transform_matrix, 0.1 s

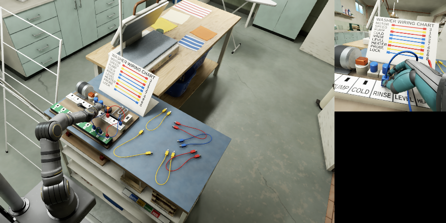R 600 297 973, 23 59 -77, 96 -25 9, 1, tips 16 34 103, 19 53 106, 3 43 102. Base. Camera -130 -549 2156, 62 28 -73, 53 -84 12
matrix: 0.138 0.963 0.229 0.600 0.766 -0.251 0.592 0.297 0.628 0.094 -0.772 0.973; gripper: 0.001; thumb: 0.016 0.034 0.103; index: 0.019 0.053 0.106; middle: 0.003 0.043 0.102
base: 0.000 0.000 0.000

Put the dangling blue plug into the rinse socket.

matrix: 0.142 0.965 0.222 0.600 0.766 -0.249 0.592 0.302 0.626 0.087 -0.775 0.963; gripper: 0.000; thumb: 0.015 0.063 0.087; index: 0.016 0.022 0.090; middle: 0.004 0.041 0.102
